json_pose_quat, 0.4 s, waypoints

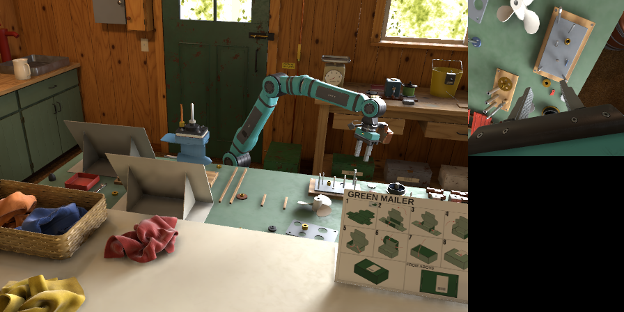R 527 682 204, 12 -9 -99, -83 -56 -5, 54. Base. Camera 2324 491 967, -89 -20 -41, -23 97 2
{"arm": {"position": [0.527, 0.682, 0.204], "rotation": [0.013, 0.880, -0.468, 0.075], "gripper": 0.054}, "base": [0.000, 0.000, 0.000]}

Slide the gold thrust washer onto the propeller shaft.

{"arm": {"position": [0.522, 0.733, 0.067], "rotation": [0.003, 0.784, -0.621, 0.002]}}
